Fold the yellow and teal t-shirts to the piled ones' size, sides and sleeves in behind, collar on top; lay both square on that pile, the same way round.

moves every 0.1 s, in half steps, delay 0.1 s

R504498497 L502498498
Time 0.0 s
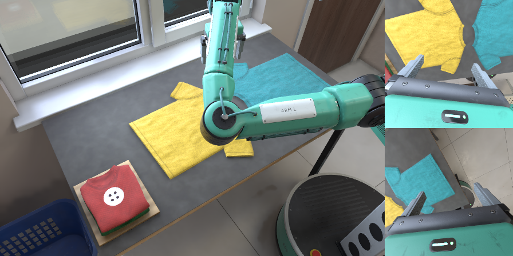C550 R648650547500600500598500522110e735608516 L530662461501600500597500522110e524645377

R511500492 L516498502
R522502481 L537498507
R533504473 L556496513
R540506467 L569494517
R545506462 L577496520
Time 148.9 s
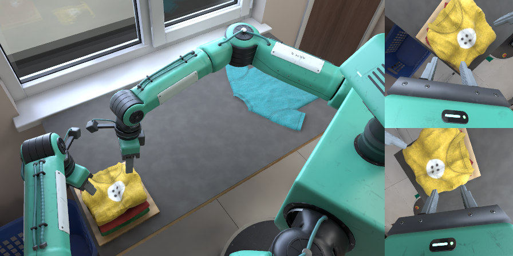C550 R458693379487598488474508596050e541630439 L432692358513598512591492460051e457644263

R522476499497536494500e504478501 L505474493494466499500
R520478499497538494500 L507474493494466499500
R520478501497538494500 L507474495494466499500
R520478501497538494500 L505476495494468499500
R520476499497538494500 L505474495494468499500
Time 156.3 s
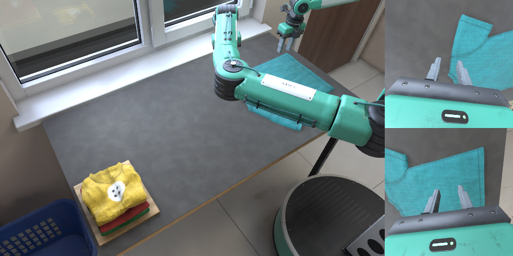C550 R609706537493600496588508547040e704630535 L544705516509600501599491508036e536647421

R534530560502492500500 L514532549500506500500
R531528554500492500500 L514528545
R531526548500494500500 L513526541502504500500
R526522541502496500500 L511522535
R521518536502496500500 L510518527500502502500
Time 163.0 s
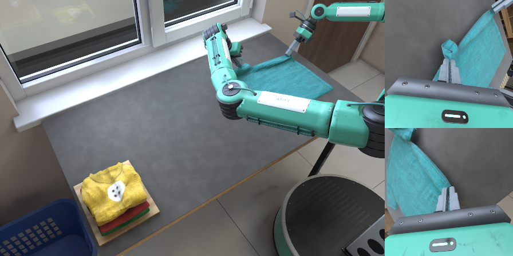C550 R619721550449579467510544589004e733660536 L561715523558579518577454457003e539668420

R505492491516474516500 L514480480523516503500e484502472
R505492489516474516500 L514478482523516503500e486502472
R505492489516472516500 L512478482523516503500e487500476
R505492491516474516500 L512482480523516503500e488508473
R505490491516474516500 L512480480523518505500e490508473
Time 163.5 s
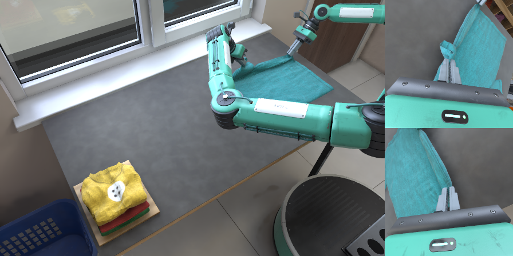C550 R620719548446576465481530593004e737663536 L565710519559576526570467437003e535669411

R507492489516474516500 L512480480523516507500
R505492489516474516500 L514478482523516507500
R505492491518474516500 L514478482525516507500
R505490491518474516500e506506497 L512480480523516507500
R507492491518476516500e506502499 L512480480523514507500
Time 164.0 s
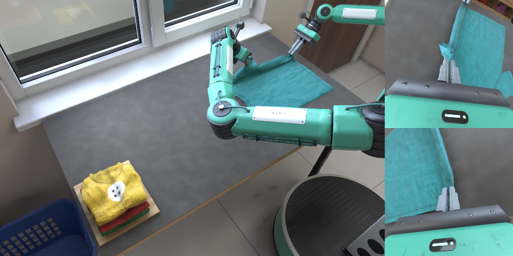C550 R622717546444574463455510589004e740665535 L568705514559574534561487422003e532670403

R505492491518476518500 L514482482523514509500
R505496491518474516500 L514496482524516511500
R507502491520472514500 L512510480522516513500
R507504491522474513500 L511516478520514516500
R505504491522474513500 L512516480520514516500
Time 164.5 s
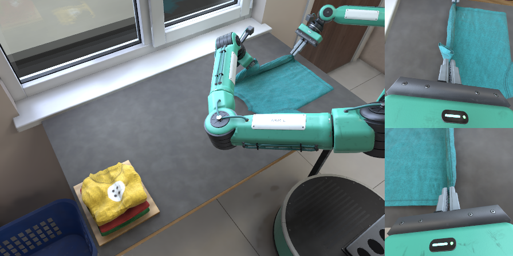C550 R623717544442572462435488575004e742667534 L571704509556572541550510414003e530673395

R505502491522474513500 L512516480520514516500
R507502491524472513500 L512516480518514518500e495502478
R507504491524472513500 L512516480518514518500
R507504491522474513500e502504498 L512514480518516518500
R507504491522474513500e504504497 L512518480518516518500
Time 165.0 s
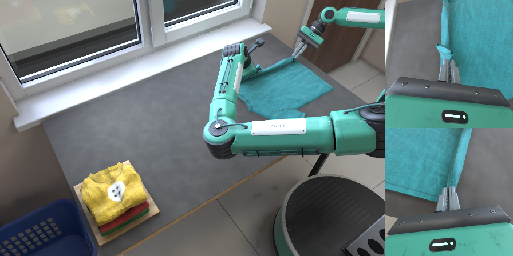C550 R625718542443573462422465552004e744669533 L574709504550573547535532412003e529674387

R507502491522474513500e502506498 L512516480519514520500
R505504491522474513500e500508498 L514516480517514520500
R505502493522472513500 L512514480517514520500
R507504491522472513500 L512516480516514518500
R507504491522474511500 L514516480515514518500
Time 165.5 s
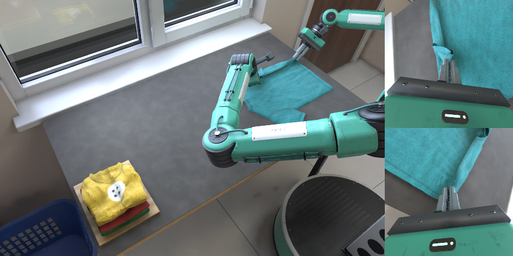C550 R626719540443573463418447522004e746670532 L577713499544573552515551415003e528675381

R507504491522474511500 L513516478515516520500
R505502493522472513500 L512516480515516522500
R505504491522472513500 L512518480515514522500
R507504491522474513500 L512516480513514521500
R507504491522474513500 L511516478513516521500
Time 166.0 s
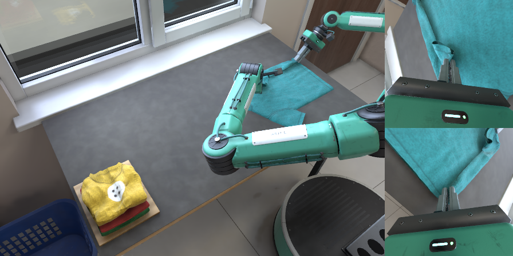C550 R627721538444574463423437490004e747672531 L580718494537574556493563422003e528676376

R507502493522472513500 L512516480513516522500
R505502493522472513500e500502500 L514516480511514523500
R505504491520474512500 L512514482511514521500
R503502494511484507500 L507508489
L503502496503504504500
